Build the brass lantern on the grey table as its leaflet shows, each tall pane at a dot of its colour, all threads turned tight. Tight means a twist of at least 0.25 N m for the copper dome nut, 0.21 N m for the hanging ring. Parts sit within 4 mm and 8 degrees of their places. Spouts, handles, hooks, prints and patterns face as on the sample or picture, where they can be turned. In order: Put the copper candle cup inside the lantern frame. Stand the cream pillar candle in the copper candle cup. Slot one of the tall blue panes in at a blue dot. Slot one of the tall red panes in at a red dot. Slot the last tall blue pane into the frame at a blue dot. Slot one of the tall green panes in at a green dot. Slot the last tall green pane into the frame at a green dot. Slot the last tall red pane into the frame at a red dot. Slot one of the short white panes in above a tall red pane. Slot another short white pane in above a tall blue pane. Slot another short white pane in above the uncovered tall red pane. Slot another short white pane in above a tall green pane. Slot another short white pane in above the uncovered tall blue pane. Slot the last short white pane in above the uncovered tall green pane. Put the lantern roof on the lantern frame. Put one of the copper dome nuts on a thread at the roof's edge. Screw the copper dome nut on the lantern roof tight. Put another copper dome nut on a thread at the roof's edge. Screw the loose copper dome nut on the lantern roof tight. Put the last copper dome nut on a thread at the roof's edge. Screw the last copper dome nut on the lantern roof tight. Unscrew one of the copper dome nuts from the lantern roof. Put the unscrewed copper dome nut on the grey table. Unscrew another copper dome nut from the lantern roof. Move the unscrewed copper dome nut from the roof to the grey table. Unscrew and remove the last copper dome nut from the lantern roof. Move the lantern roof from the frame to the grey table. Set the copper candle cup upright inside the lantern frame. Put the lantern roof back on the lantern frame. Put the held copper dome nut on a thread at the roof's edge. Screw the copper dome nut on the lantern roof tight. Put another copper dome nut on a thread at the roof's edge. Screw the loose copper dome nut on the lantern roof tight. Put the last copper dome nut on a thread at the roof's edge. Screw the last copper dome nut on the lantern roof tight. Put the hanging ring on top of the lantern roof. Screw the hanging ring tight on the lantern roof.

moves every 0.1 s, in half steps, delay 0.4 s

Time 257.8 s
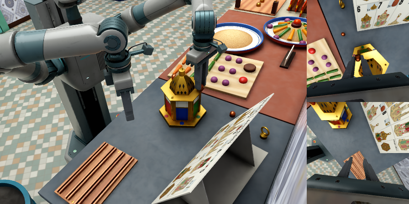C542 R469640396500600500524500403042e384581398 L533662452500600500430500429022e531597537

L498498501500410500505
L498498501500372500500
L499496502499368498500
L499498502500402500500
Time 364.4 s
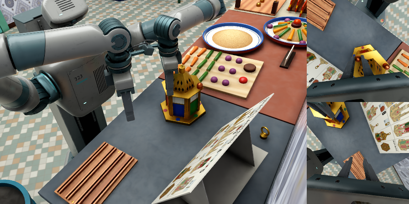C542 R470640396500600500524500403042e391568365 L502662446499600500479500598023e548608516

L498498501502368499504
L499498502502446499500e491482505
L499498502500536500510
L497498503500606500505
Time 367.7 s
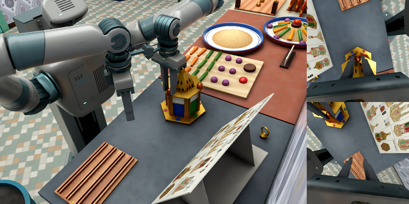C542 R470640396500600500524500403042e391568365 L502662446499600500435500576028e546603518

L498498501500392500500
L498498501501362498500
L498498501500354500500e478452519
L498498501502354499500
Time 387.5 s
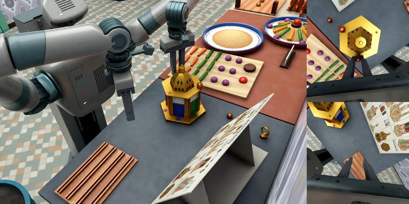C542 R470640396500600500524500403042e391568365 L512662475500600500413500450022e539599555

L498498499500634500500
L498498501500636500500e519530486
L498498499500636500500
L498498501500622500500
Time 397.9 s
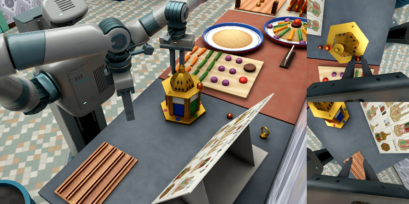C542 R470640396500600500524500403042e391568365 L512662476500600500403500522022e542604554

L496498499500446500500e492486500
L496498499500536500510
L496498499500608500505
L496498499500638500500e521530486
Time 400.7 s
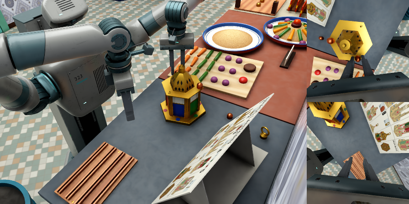C542 R470640396500600500524500403042e391568365 L512662475500600500402500518027e542603554

L498498501500364500500
L496498501500364500500e479468508
L496498499500364500500
L496498499500370500500
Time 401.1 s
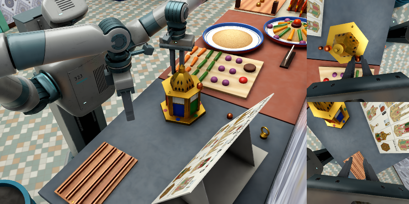C542 R470640396500600500524500403042e391568365 L512662476500600500403500525022e543604554

L496498499500406500500
hold
L496498499500482500500
hold
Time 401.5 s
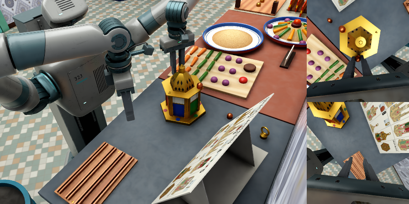C542 R470640396500600500524500403042e391568365 L512662476500600500413500450022e539599556

hold
hold
L496498499500544500510e505506495
L496498499500588500506
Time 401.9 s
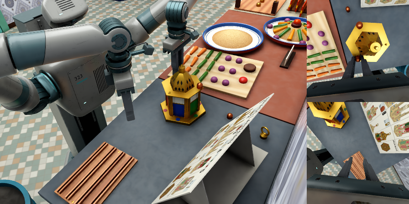C542 R470640396500600500524500403042e391568365 L512662476500600500441500419022e538596556

L496498501500624500500
L498498501500634500500e520530488
L498498501500636500500
L498498501500636500500
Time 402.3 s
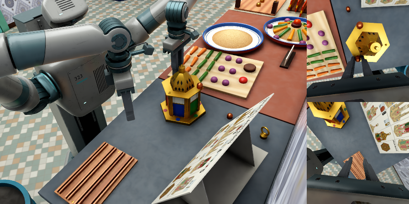C542 R470640396500600500524500403042e391568365 L512662476500600500438500421032e538596556

L498498501500636500500e519530486
L498498501500622500500
L498498501500548500500
L498498499500460500488e496492501
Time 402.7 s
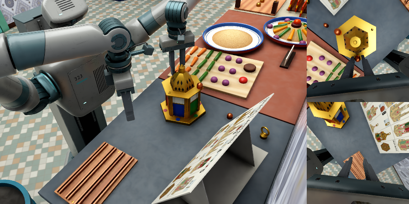C542 R470640396500600500524500403042e391568365 L511662476500600500402500482028e541601555

L498498499500392500500
L498498499500362500500e479466508
L498498499500356500500
L496498499500354500500
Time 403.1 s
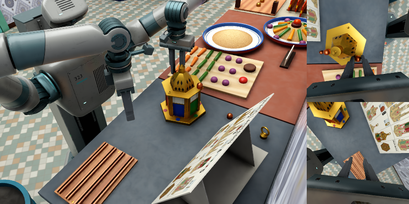C542 R470640396500600500524500403042e391568365 L512662476500600500411500546028e543605553

L496498499500354500500e479466508
L496498499500368500500
L496498499500446500500
L496498499500536500510e505508495
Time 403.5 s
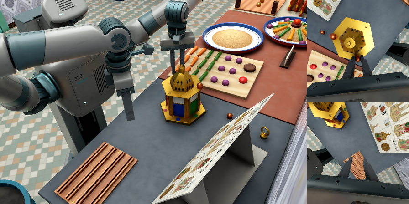C542 R470640396500600500524500403042e391568365 L512662476500600500402500481022e541601555

L496498499500606500505
L496498499500636500500
L498498501500646500500e523534485
L498498501500646500500
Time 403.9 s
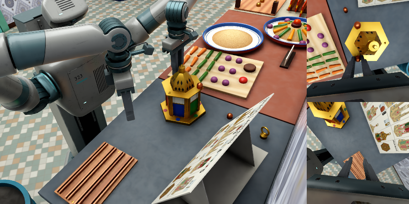C542 R470640396500600500524500403042e391568365 L512662476500600500438500422022e538596556

L498498501500646500500e519528486
L498498501500632500500
L498498501500554500500
L498498501500464500488e496494501
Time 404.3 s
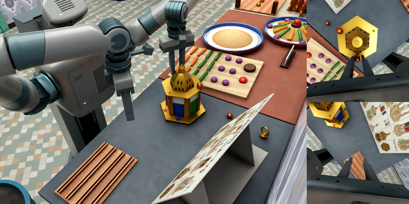C542 R470640396500600500524500403042e391568365 L511662475500600500401500487027e541602554

L498498501500394500500
L498498501500364500500e480468510
L496498501500356500500
L496498501500354500500e477464508
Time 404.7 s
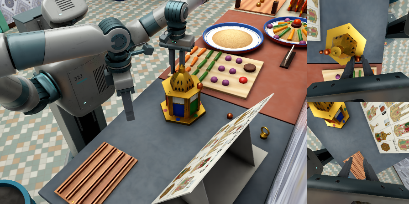C542 R470640396500600500524500403042e391568365 L512662475500600500411500546027e543605553

L496498501500352500504
L496498501500368500500
L496498499500446500500e492486500
L496498499500536500510
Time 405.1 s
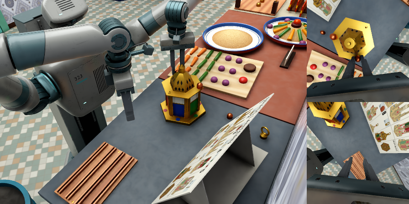C542 R470640396500600500524500403042e391568365 L512662475500600500404500472023e540600555

L496500499500606500505
L498500501500636500500e521532488
L498500501500646500500
L498498501500646500500
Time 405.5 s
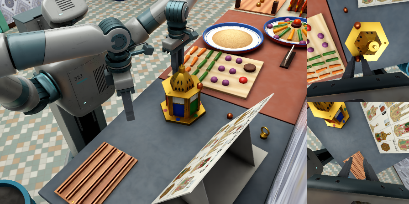C542 R470640396500600500524500403042e391568365 L512662476500600500438500422023e538596556

L496498501500646500500e519532486
L498498501500632500500
L498498501500558500500
L498498501500470500488e496492501
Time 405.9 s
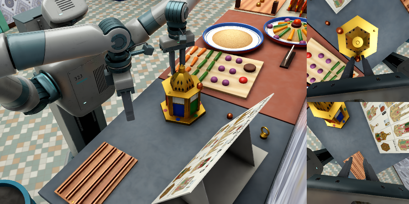C542 R470640396500600500524500403042e391568365 L512662475500600500401500487028e542602554

L496498501500402500500
L498498499500372500500
L498498501500364500500e479468508
L496498499500362500500
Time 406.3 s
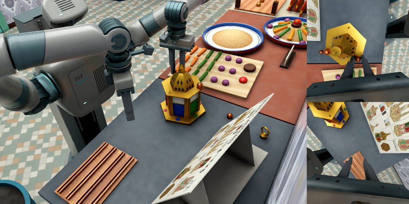C542 R470640396500600500524500403042e391568365 L512662476500600500411500545028e543605553

L496498499502364499500
L496498499502370499500e483470507
L496498499500406500500
L496498499500448500500
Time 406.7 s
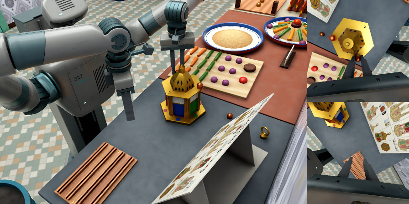C542 R470640396500600500524500403042e391568365 L512662476500600500403500477022e540600555

hold
hold
hold
hold
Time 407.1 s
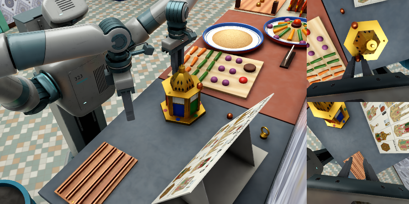C542 R470640396500600500524500403042e391568365 L512662476500600500438500422022e538596556

L496498499500544500510
L496498499500588500506e514518490
L496498499500624500500
L498498501500634500500
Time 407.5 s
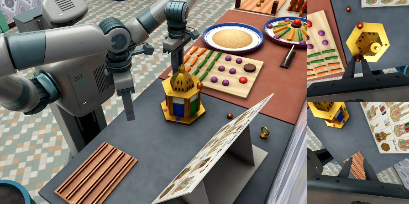C542 R470640396500600500524500403042e391568365 L512662476500600500441500419022e537596556

L498498501500636500500e521532488
L498498501500636500500
L498498501500636500500e517528487
L498498501500622500500
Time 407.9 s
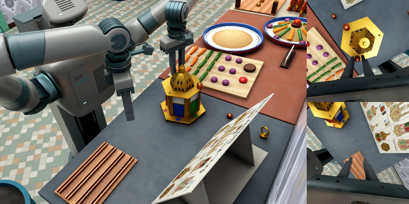C542 R470640396500600500524500403042e391568365 L511662475500600500407500463028e540600555

L498498501500548500500
L498498501500460500488e494490502
L496498501500392500500
L496498501500362500500
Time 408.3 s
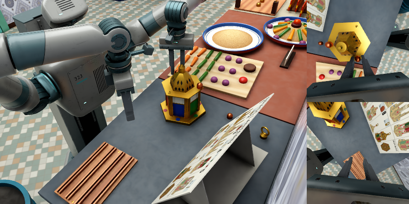C542 R470640396500600500524500403042e391568365 L512662476500600500407500538028e543605553

L498498501500356500500e480468510
L496498499500354500500
L496498499500354500500
L496498499500368500500e479468506
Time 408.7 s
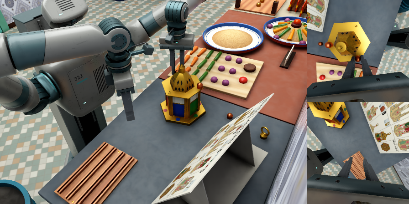C542 R470640396500600500524500403042e391568365 L512662476500600500401500512022e542604554

L496498499500446500500
L496498499500536500510
L496498499500606500505e518524489
L496498499500636500500
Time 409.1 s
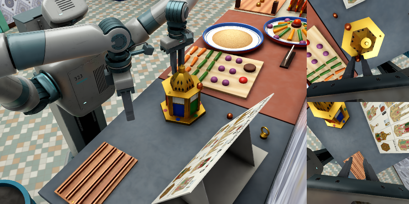C542 R470640396500600500524500403042e391568365 L512662476500600500424500435022e539598555

L498498501500646500500e521530486
L498498501500648500500
L498498501500646500500
L498498501500630500500e517530487
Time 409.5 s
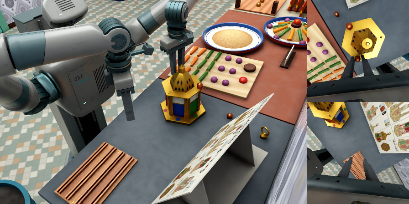C542 R470640396500600500524500403042e391568365 L511662475500600500415500447027e539598555

L498500501500554500500
L498498501500464500488
L496498501500394500500e486476508
L498498501500364500500
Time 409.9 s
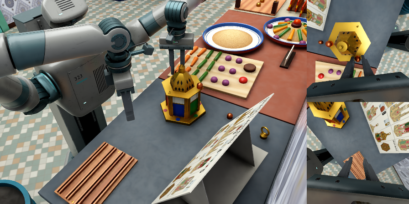C542 R470640396500600500524500403042e391568365 L511662475500600500404500528027e542603553

L496498501500356500500e480466510
L496498501500354500500
L496498501500352500504e476462509
L496498499500368500500
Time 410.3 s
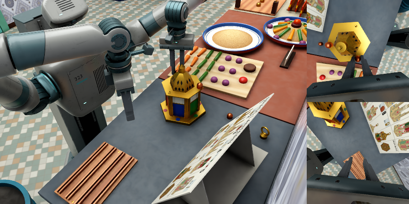C542 R470640396500600500524500403042e391568365 L512662476500600500401500512023e543604553

L496498499500446500500
L496498499500536500510
L496498499500606500505e518524489
L496498499500638500500
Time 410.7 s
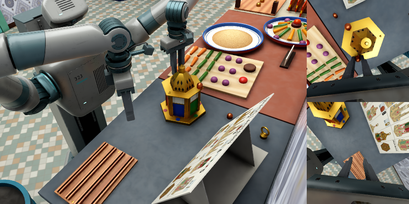C542 R470640396500600500524500403042e391568365 L512662476500600500430500428023e538597556

L498498501500646500500
L498498501500646500500e521534486
L498498501500646500500
L498498501500632500500e515526487
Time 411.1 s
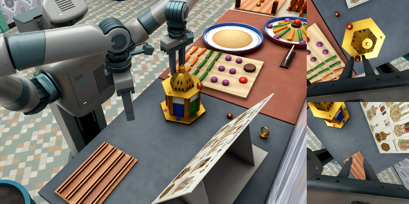C542 R470640396500600500524500403042e391568365 L512662475500600500415500447027e539598556

L498498501500558500500
L498498501500470500488
L496498501500402500500e487478506
L496498501500372500500
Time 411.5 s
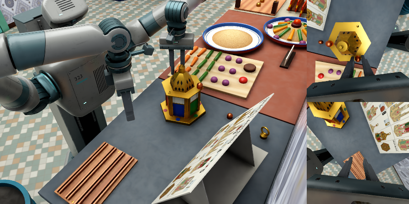C542 R470640396500600500524500403042e391568365 L512662475500600500404500528028e542604554

L496498501500364500500e479466508
L496498501500362500500
L496498499500364500500
L496498499500370500500e481468505
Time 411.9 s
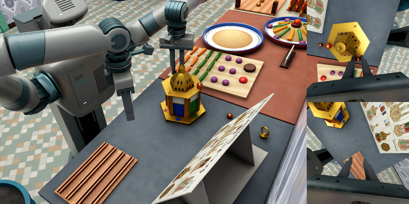C542 R470640396500600500524500403042e391568365 L512662476500600500400500506022e542603554

L496498499500406500500
hold
hold
hold
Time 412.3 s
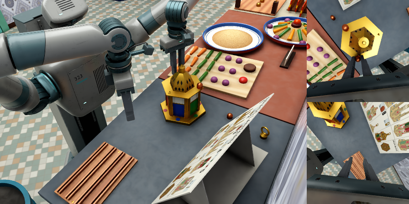C542 R470640396500600500524500403042e391568365 L512662476500600500419500442022e540599555

hold
hold
L496498499500544500510
L496498499500588500505
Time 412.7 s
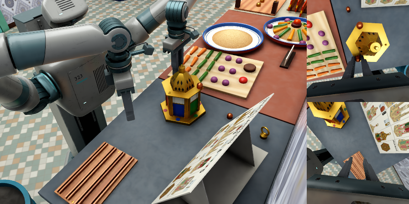C542 R470640396500600500524500403042e391568365 L512662476500600500441500419022e537596556

L496498501500622500500e520530488
L498498501500634500500
L498498501500636500500e517528487
L498498501500636500500
L498498501500636500500
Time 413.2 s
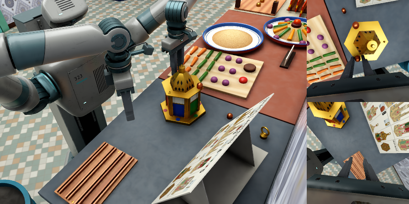C542 R470640396500600500524500403042e391568365 L511662475500600500427500432027e539597556

L498498501500622500500e517528487
L498500501500548500500
L498500501500460500489e494488502
L496498501500392500500
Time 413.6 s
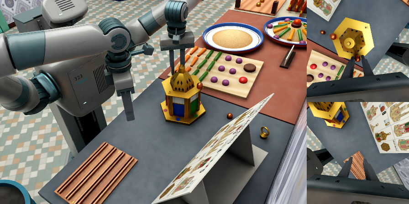C542 R470640396500600500524500403042e391568365 L511661476500600500400500501027e542602554

L498498499500362500500e481468507
L498498499500356500500
L496498499500354500500e477464508
L496498499500354500500
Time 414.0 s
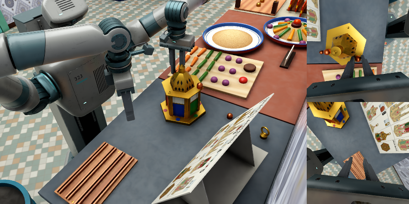C542 R470640396500600500524500403042e391568365 L512662476500600500408500539023e543605553

L496498499500368500500
L496498499500446500500e492486500
L496498499500536500510
L496498499500606500505
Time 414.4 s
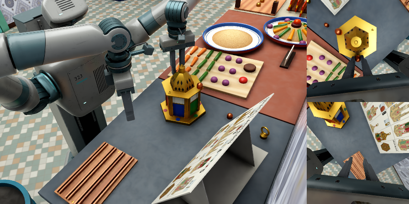C542 R470640396500600500524500403042e391568365 L512662476500600500408500462023e540600555

L496498499500636500500e521532488
L498498501500646500500
L498498501500646500500e519530486
L498498501500646500500
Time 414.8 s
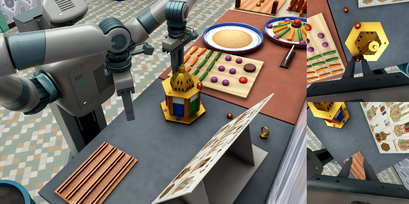C542 R470640396500600500524500403042e391568365 L512662476500600500432500427033e538597556

L498498501500632500500
L498498501500554500500e507512494
L498498501500464500488
L498498501500392500500
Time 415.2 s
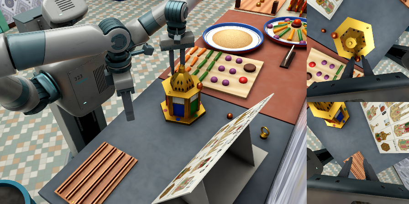C542 R470640396500600500524500403042e391568365 L511662475500600500400500497028e542602554

L496498501500364500500e482468509
L496498501500356500500
L496498499500354500500
L496498499500354500500e477464507
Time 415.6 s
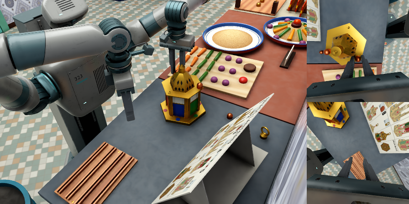C542 R470640396500600500524500403042e391568365 L512662476500600500405500531023e543604554

L496498499500368500500
L496498499500446500500
L496498499500536500510e507508494
L496498499500606500505
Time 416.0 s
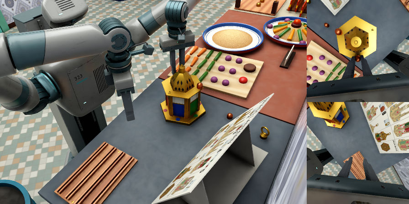C542 R470640396500600500524500403042e391568365 L512662476500600500408500462022e540600555

L496498501500636500500
L498500501500646500500e521534486
L498500501500646500500
L498498501500646500500
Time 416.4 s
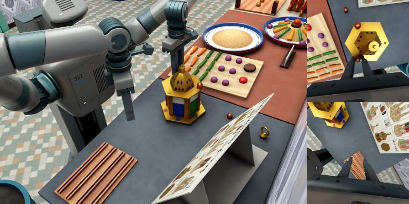C542 R470640396500600500524500403042e391568365 L512662476500600500432500427032e538597556

L498498501500632500500e517528487
L498498501500558500500
L498498501500470500488
L496498501500402500500e487478506
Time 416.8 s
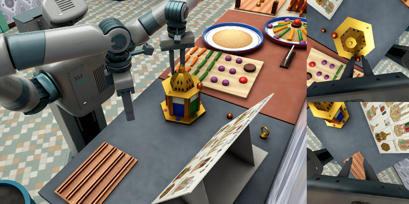C542 R470640396500600500524500403042e391568365 L512662476500600500400500497027e542602554

L498498499500372500500
L496498499500364500500
L496498499500364500500e481468507
L496498499500364500504
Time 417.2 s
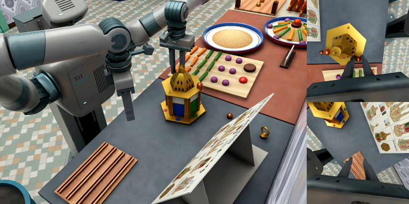C542 R470640396500600500524500403042e391568365 L512662476500600500408500540023e543605553

L496498499500370500500
L496498499500406500500e485476504
hold
L496498499500482500500
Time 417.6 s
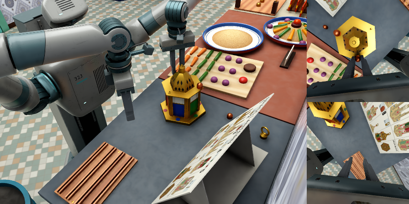C542 R470640396500600500524500403042e391568365 L512662476500600500405500468022e541601555

hold
hold
hold
hold
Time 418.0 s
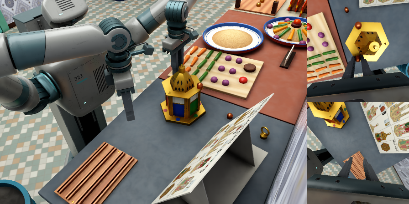C542 R470640396500600500524500403042e391568365 L512662476500600500439500421022e538596556

hold
L496498499500544500510
L496498499500588500505
L496498501500624500500e520530488
L498498501500634500500
L498498501500636500500
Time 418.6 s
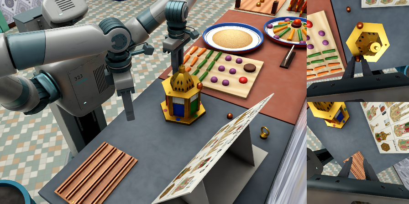C542 R470640396500600500524500403042e391568365 L512662476500600500441500419022e537596556

L498498501500636500500e519530486
L498498501500636500500
L498498501500622500500
L498498501500548500500e506510492
